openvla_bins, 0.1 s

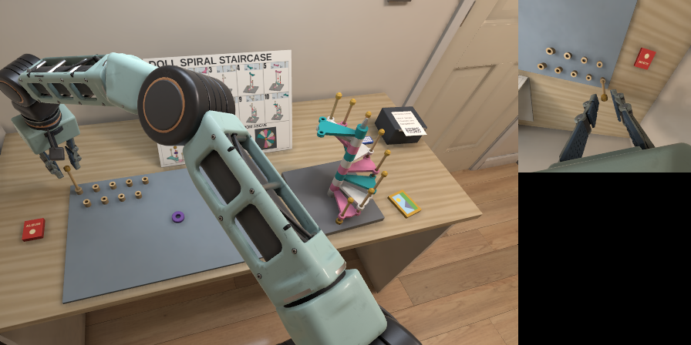R -464 -15 796, -25 50 83, -68 52 -52, 30. Base. Camera 770, 10 -63 -77

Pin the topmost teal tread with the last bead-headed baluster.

128 128 128 128 128 128 16 128 128 128
